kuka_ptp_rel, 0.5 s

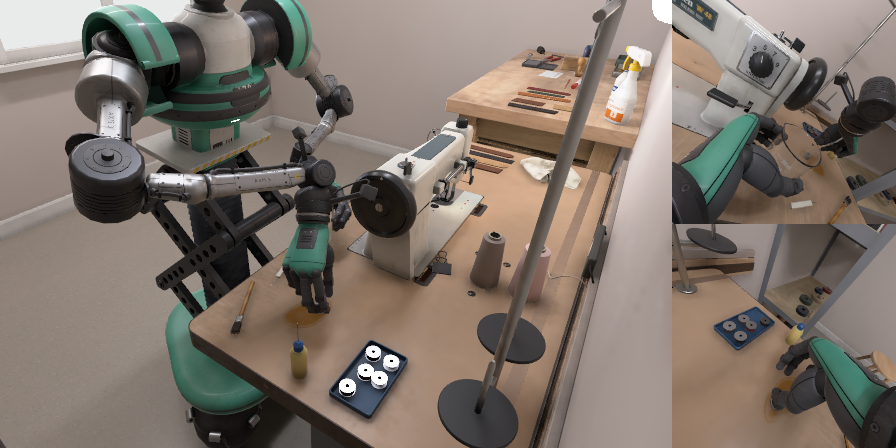R joints 71 45 -87 109 35 -103 142, 493 -207 51, 20 6 -98, 28 -96 0, 27, tips 14 26 124, 24 68 126, 6 68 125, -10 40 65, -22 40 58. L joints 16 46 -69 129 -50 -43 158, 359 -39 91, 33 -90 -30, -94 -34 0, 64, tips 16 -4 125, 21 -82 125, 4 -84 125, -12 -83 121, -28 -80 109. Torso joints 239. Camera 830 -685 585, -46 70 -54, 83 56 2

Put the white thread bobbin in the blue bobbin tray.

R: PTP_REL {A1 -0.96, A2 2.62, A3 -1.51, A4 6.60, A5 -2.72, A6 1.55, A7 -1.64}
R: SET_ring({ring_x 0.0, ring_y 0.9, ring_z 0.7})
R: SET_little({little_x 0.9, little_y -1.0, little_z 1.6})
L: GRIP(49.0)
